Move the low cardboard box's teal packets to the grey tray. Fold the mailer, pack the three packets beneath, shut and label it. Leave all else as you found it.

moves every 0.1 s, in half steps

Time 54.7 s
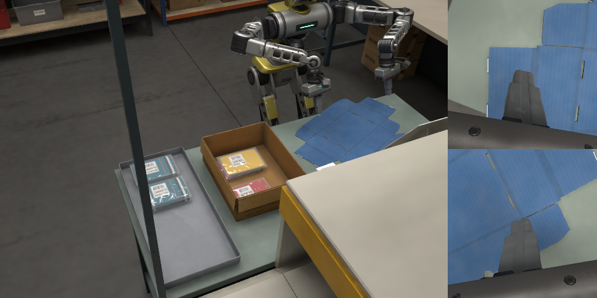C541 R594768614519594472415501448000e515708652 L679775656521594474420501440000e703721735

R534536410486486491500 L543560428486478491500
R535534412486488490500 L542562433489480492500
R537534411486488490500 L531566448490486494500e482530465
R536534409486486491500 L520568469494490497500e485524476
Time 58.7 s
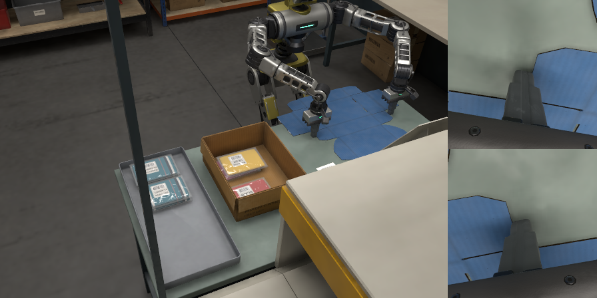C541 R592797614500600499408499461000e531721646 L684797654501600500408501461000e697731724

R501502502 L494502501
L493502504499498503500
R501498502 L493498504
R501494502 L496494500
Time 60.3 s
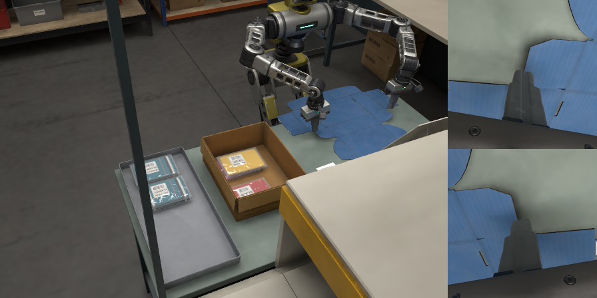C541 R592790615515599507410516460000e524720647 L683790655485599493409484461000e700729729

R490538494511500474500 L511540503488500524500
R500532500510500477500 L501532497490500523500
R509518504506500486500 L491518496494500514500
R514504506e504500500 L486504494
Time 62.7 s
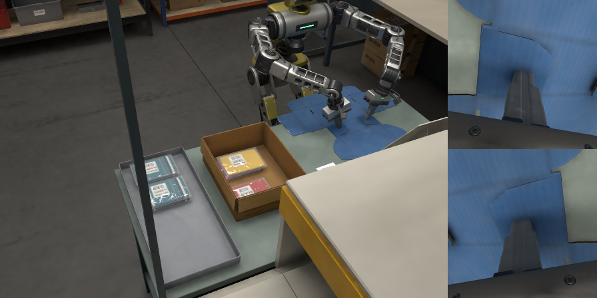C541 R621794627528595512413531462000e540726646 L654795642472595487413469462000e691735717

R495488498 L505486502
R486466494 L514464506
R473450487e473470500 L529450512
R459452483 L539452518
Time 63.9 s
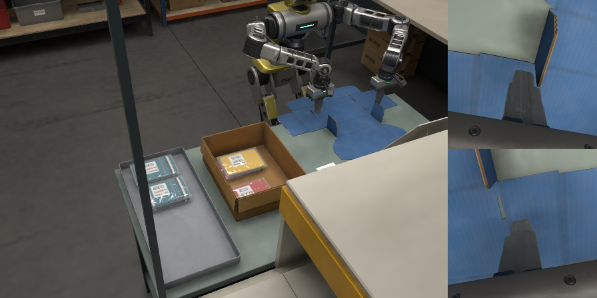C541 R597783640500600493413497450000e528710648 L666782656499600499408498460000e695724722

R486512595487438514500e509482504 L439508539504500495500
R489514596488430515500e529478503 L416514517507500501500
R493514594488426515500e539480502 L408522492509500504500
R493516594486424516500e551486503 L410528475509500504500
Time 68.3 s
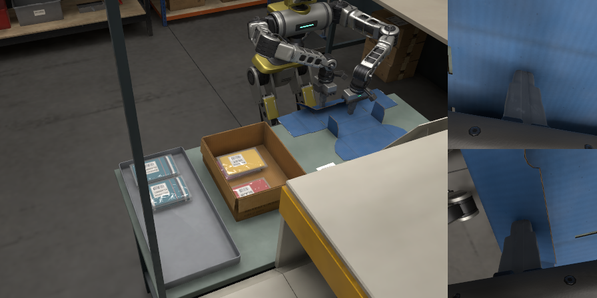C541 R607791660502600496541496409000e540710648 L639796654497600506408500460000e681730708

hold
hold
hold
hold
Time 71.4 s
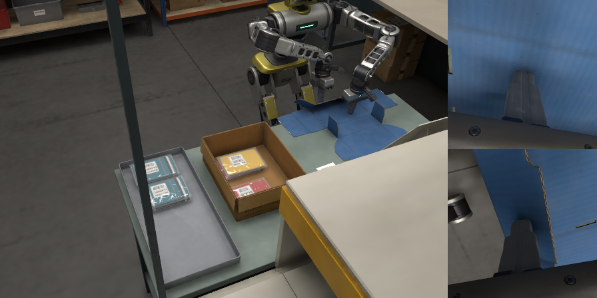C541 R605786664507599485540483410000e539704650 L639796654497600506408500460000e682730708

R480480544473502492500
R478490550476502497500
R476500549486502503513
R460512541504502507500
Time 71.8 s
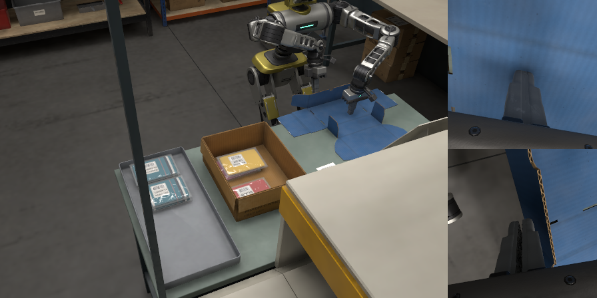C541 R600783674509594468538467414013e545698653 L639796654497600506408500460000e682730708

R442520532522500507500e457510491
R436526520531500507500
R438530510531498508500
R439536500530498509500
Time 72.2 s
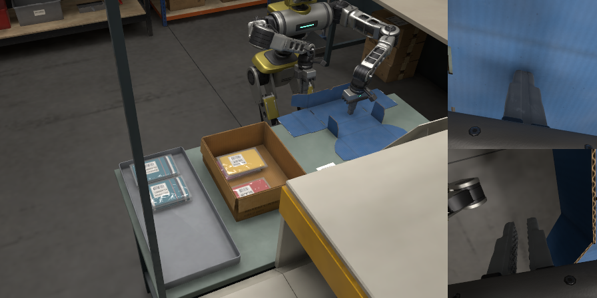C541 R587788679504599486540486409013e531702650 L639796654497600506408500460000e682730708

R444536496529498508500
R466524495518500504500
R490508498
hold
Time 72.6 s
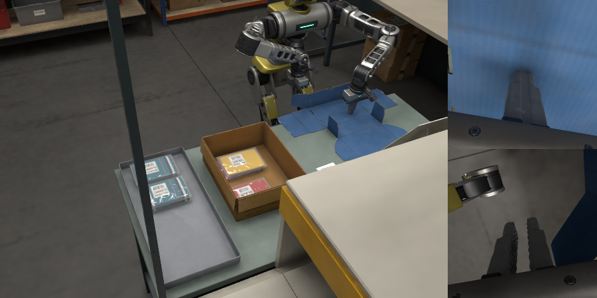C541 R579793679501600500541500409013e520708650 L639796654497600506408500460000e682730708

hold
hold
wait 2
R501502497
hold
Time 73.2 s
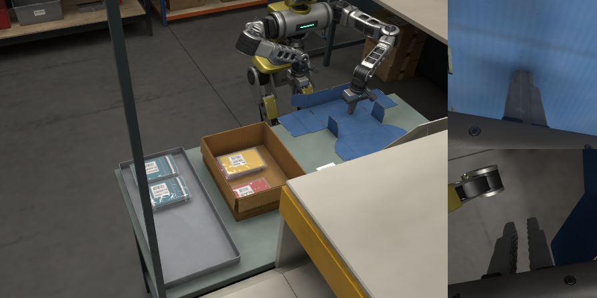C541 R579793679501600500541499409013e520708650 L639796654497600506408500460000e682730708

R501500497501500502500
hold
hold
R492502472500498500500
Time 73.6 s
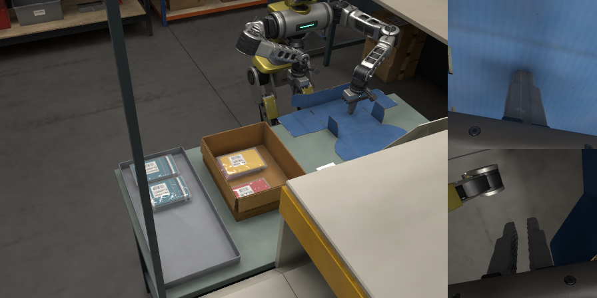C541 R579793678500600500541500409013e521707650 L639796654497600506408500460000e682730708

R487502444500496500500
R485500433
R489500436500500500512
R496502441e485502506
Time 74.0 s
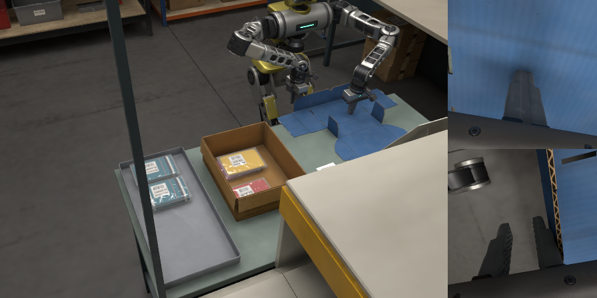C541 R576793664500600500542500409025e512709652 L639796654497600506408500460000e682730708

R505502450500500500521e501496502
R524500467e522494495
R540500486500500500518e539498489
R550500496
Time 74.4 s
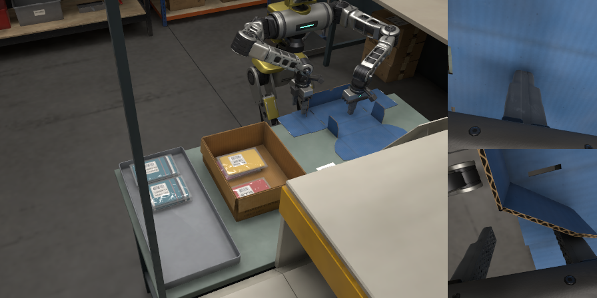C541 R583793658500600500542500409064e516708651 L639796654497600506408500460000e682730708

R556500503500500500507
R557502509
R555502514499500498478
R550500519
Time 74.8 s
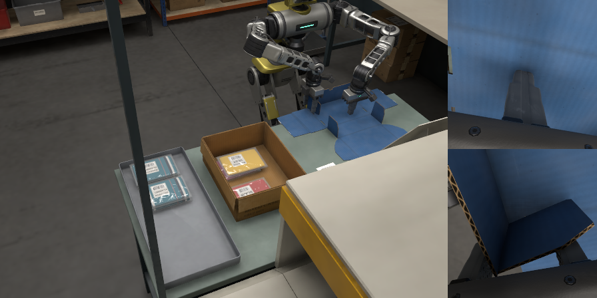C541 R594793660500600500542500409049e528709649 L639796654497600507408500460000e682730708

R544500520500500500477
R536500522e543496500
R529500521499500498490e533490503
R516500523499500498485e522496502
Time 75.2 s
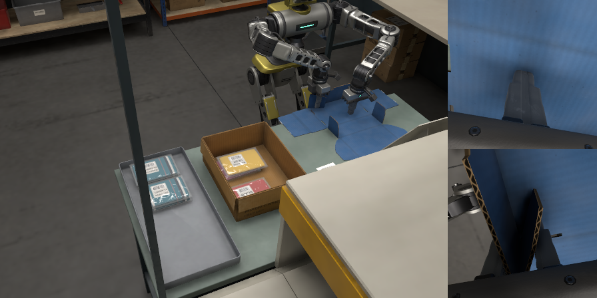C541 R601793666499600500542500409016e538708649 L639796654497600506408500460000e682730708

R509502518e512500501
R506502511
R501502502500500500520
R495500487
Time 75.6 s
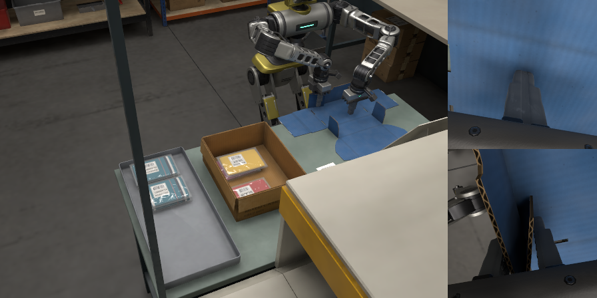C541 R602793667500600499542499409036e540708649 L639796654497600507408500460000e682730708

R490500476500500500537
R478502471
R466502470500500500508 L497508504503500501513
R454502472 L497474504
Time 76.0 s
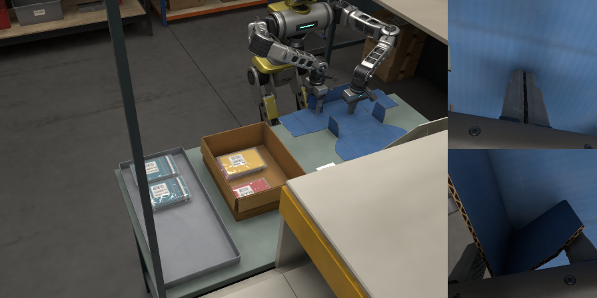C541 R596794661500600499542499409069e533708648 L639796654497600507408500460013e681729708

R450498477 L498432505
R454484481 L500402504
R465468485e455478512 L500406513501504502500
R482440491 L503428532500526500500
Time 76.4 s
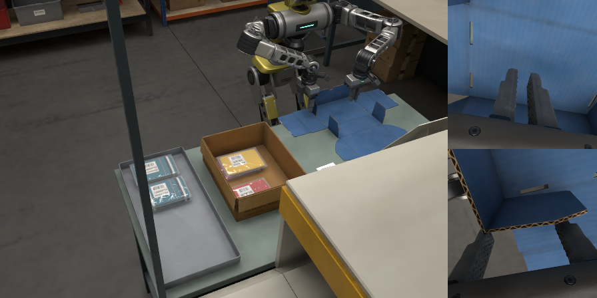C541 R587788657500600500542499409069e521707650 L639777656497600508407500463013e683722710

R502416499501500502540 L506452555498552501500
R531418508504500503500 L509476574496568502500
R559440514507500505500 L509492586496578502500
R578474520512500505500e586486496 L510500592496582502500e547500555
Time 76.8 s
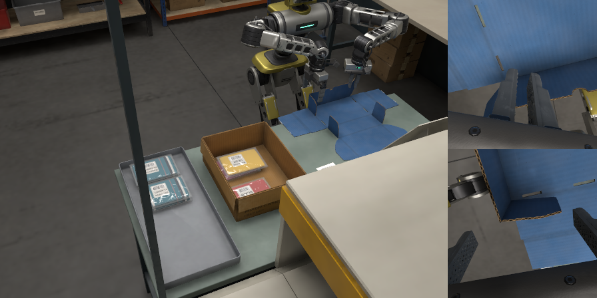C541 R596773659498600503542504409109e525700652 L640772673499600505401499516013e692719719

R584508524512500505500e596502493 L509502595496582502500e543500557
R567548517e581524491 L509502595496582502500e540504556
R543578509e558538490 L508504593496582502500e538506559
R520590503e537544490 L505508588496582502500
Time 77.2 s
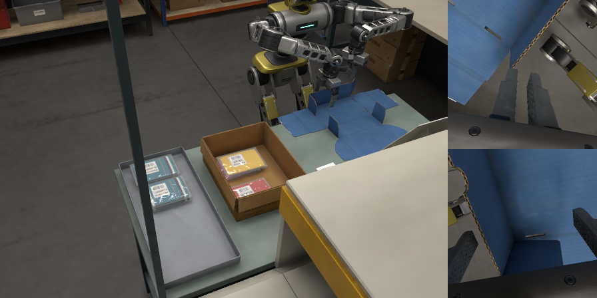C541 R609785663496600508542509410109e543704650 L642772694501600501429500571013e701720732

R510584502e522540491 L505518579498576501500
R503566501e517534493 L503544562500554500500
R500546500e509526495 L502570542500528500500
R499526498e504512498 L500586525501510502500
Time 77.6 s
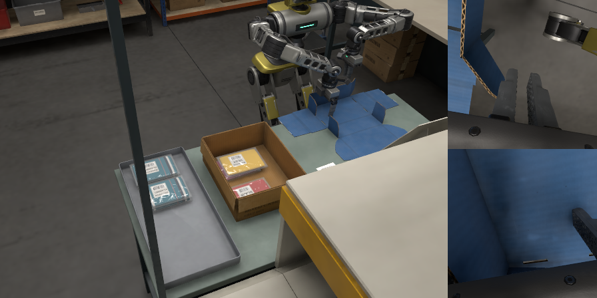C541 R610795663497600506542506409108e547711649 L643784706501600499458501591013e706725741

L498588510
L500556500
L499518498
L502502499
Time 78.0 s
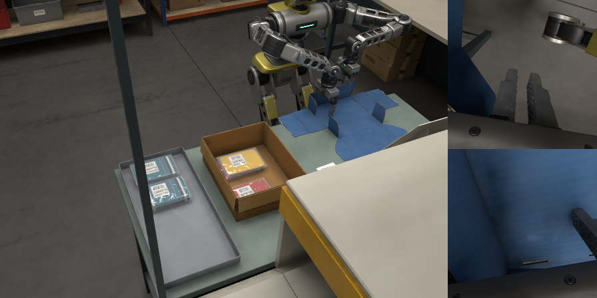C541 R610796663498600504542505409108e547710649 L642793707500600500458500591013e706732741

L502500499500500500500
L505500497
L527500486
L551500476500502500500
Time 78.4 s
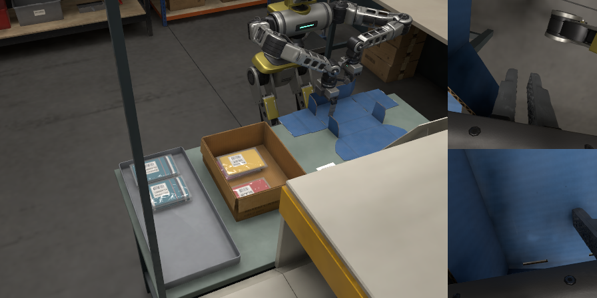C541 R610796663498600504541505409108e547710649 L646793705500600500458500591013e706731743

L559500471
L557502466500500500514
L547502464
L532500463500500500535
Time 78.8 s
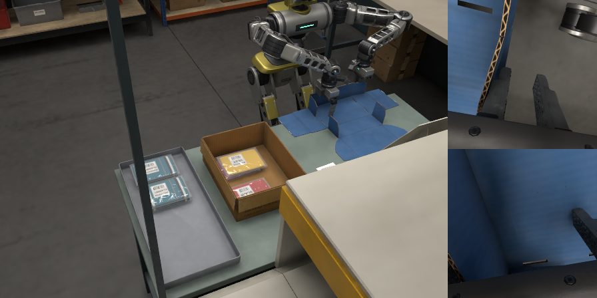C541 R610796663498600504541504409108e547710649 L658793698500600500459500591041e708731749

L509500461
R496518502509498504500 L486500460500500500518
L470502459
L463502459500500500506e480496445
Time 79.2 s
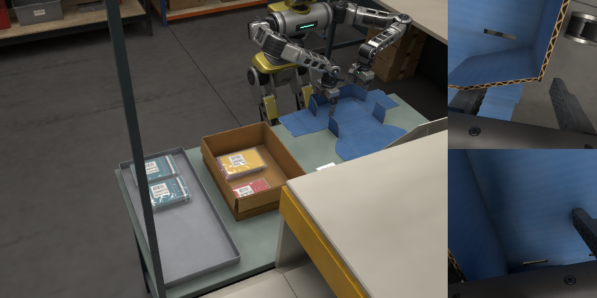C541 R610796662498600505541505409108e547710649 L654793690500600500459500591072e706731741

L458502463
L456500467500500500478
L456500471
L458502475500500500473
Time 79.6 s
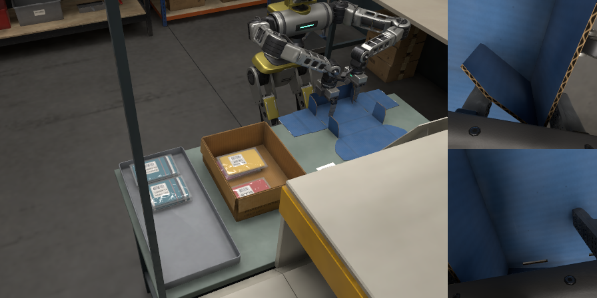C541 R610796662498600504541505409108e547710649 L644793683500600500458500591036e700731730

L460502485
L466502495500500500490
R496518502 L472502503500500500485
L480502506
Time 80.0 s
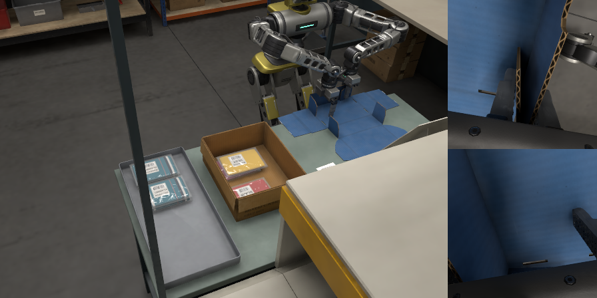C541 R610796662498600504541505409108e547710649 L637793683501600500458500591016e696732724

L491500505
L500500500501500502520
L512502494
L524502490500500500529
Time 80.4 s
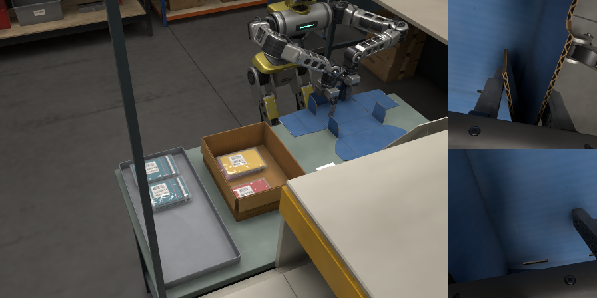C541 R610796662498600504541505409108e547710649 L638793682500600500458500591050e696732724

L537502497
L544500506500500500509
L549500517
L550500523
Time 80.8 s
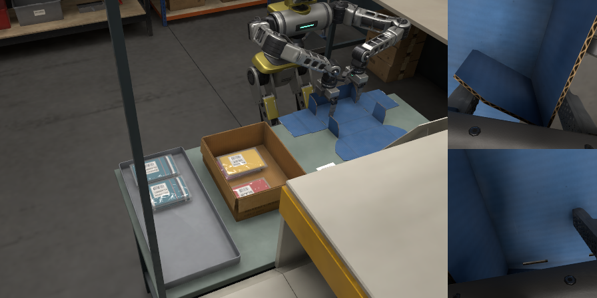C541 R610796662498600504541505409108e547710649 L648793685500600500458500591071e701732731

L545488522e523482544
L535468515e515478533
Re503516496 L519438506e508470520
R496518502508498503494 L509416495502496499460e503462505
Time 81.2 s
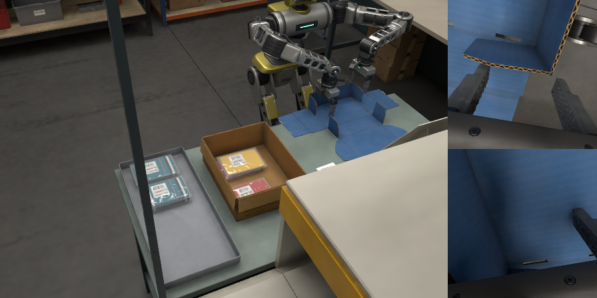C541 R610796662498600504542505409108e547710649 L654783688500600499458501591071e705727739

R499518503508500503500 L512424471502474499460e494464488
R502518508509500504493 L517448446504450500464e482472466
L524476424506430499500
R498518510509498504494 L531498412506418499500
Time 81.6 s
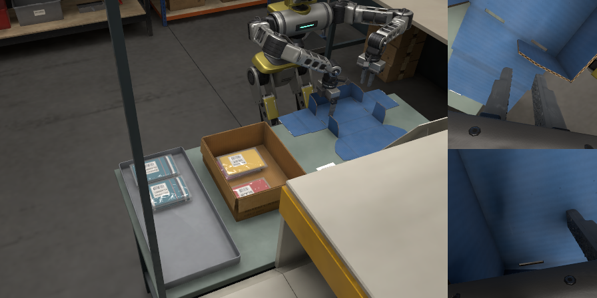C541 R611796661498600504541504409090e547710649 L658773675500600503425498566024e702721733

R499518507 L533508408505414497500
R498518505 L532508406505414497500
L531508405505412497500
R498518505 L532508406505414497500e445500434
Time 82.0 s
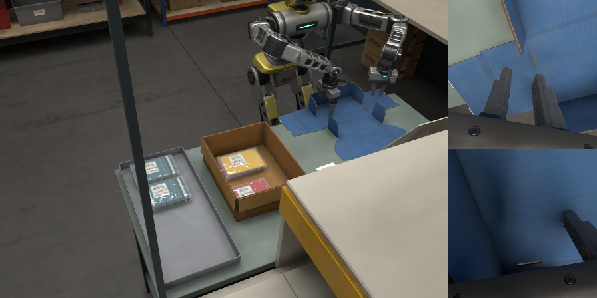C541 R611796661498600504541505409089e548711649 L665774655498600508400498505024e693722719

L529508413505422497500e441498438
L526508421503428496500e437500440
L520508440501444497500
L510506468501472497500
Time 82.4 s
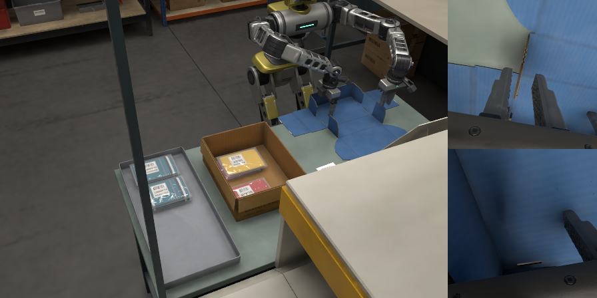C541 R611796661498600504541505409089e548710649 L669775640495599510409500459024e680722707

hold
hold
hold
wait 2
L504504498
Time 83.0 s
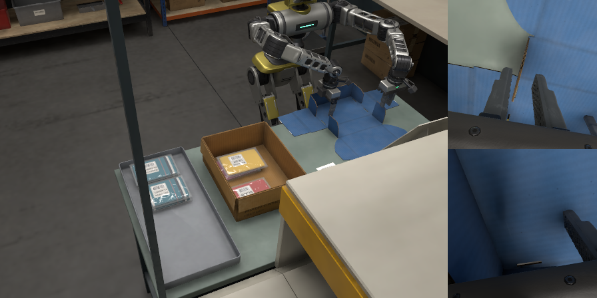C541 R611796661498600504541505409089e548710649 L669775640496599510409501458024e678722706

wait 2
L501502497
hold
L501504497
R496518509 L500524500
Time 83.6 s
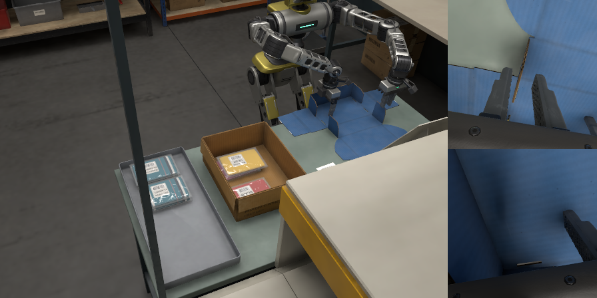C541 R611796661498600504541505409089e548710649 L670776640496599510409500458024e678722706

R496518513 L499548503
R496518513 L499554503500502500500
L499546503
R497518511 L498538501
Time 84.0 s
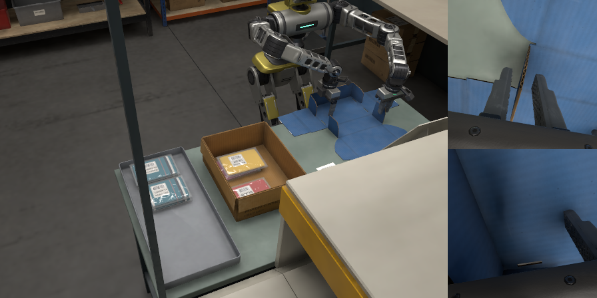C541 R611796661498600504541504409090e547710649 L669786640496599510409501459024e679727707

R496518509 L498532501
L498520501
hold
L502502499
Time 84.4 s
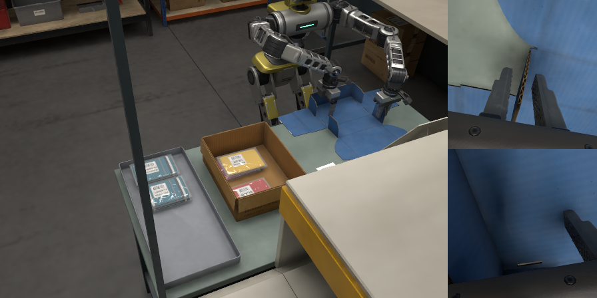C541 R611796661498600504541504409090e547710649 L669790641496599510409501459024e680730707

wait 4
L499500498
hold
hold
hold
L504502495
L504502491501500502497
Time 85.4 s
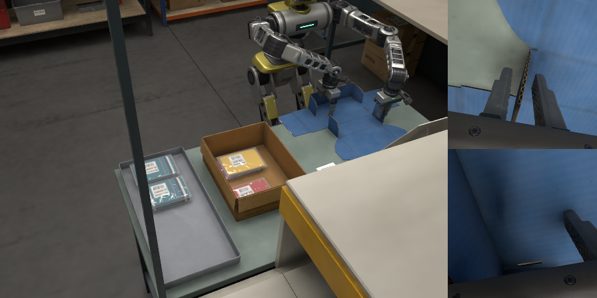C541 R611796661498600504541504409090e547710649 L669790640496599509409500459024e679730707

L503502494
L503502496500500500497
hold
L500500500500500500497
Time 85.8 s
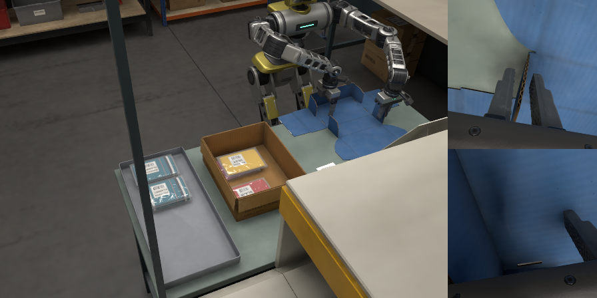C541 R611796661498600504541504409090e547710649 L669790640496599510409500459015e678730706

L500500500
L502502499500500500497
hold
L502502499500500500497
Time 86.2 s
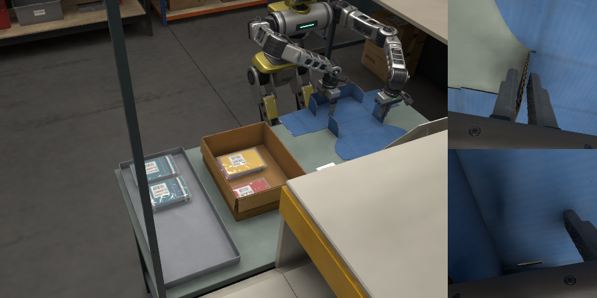C541 R611796661498600504541504409090e547710649 L669790640496599509409500459009e678730706

hold
L501502497500500500497
hold
R496518509 L504502500500500500497
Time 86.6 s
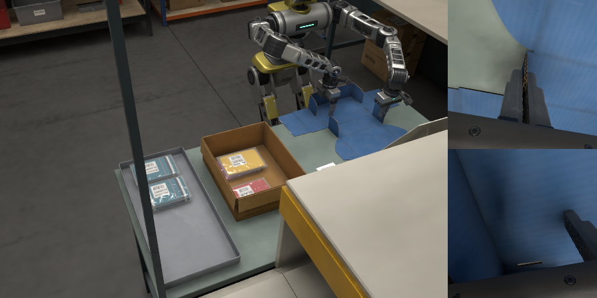C541 R611796661498600504541504409090e547710649 L669790640495599509409499459003e678730706

hold
hold
L504502500501500497507
hold
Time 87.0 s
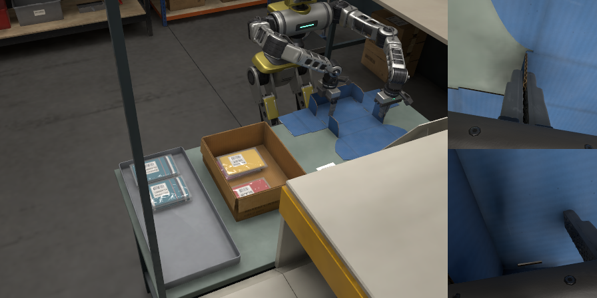C541 R611796661498600504541504409090e547710649 L669790640495599509409499459002e679730706

hold
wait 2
R496512509 L504502503
R496506509 L502502504
R495504507 L501502506
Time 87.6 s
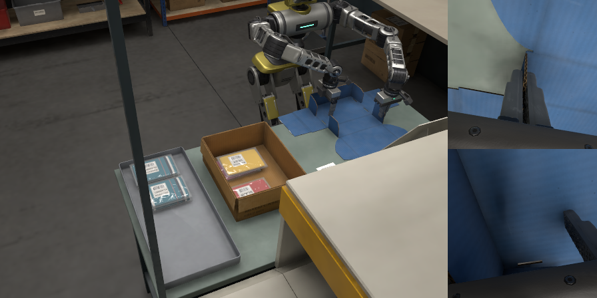C541 R611796662498600505541506409090e547710649 L669790640496599509409500459003e679730707

R497506506 L501502506
R497512504 L500502504
R497518504
R497520504 L497498504
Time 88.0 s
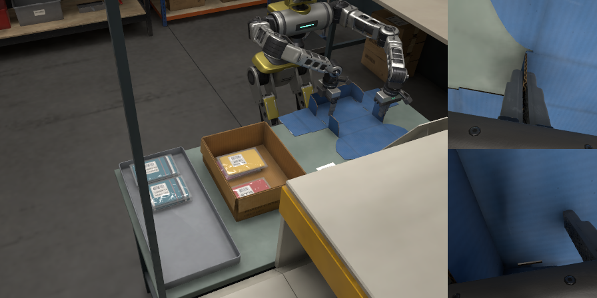C541 R611796662498600505542506409089e547711649 L669790641496600509409500459003e680730707

L496496505
L492490506
L489486510501502502507
L485484515e518484513
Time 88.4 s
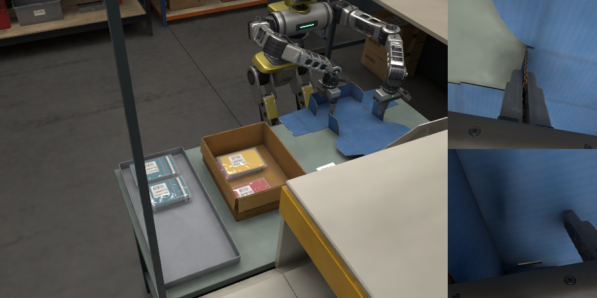C541 R611796662498600505542505409089e547711649 L668788643497600508409501459003e682729709

L482482518498502501500
L479484525496502500500
L476484528493502499500
L475488531491502500507
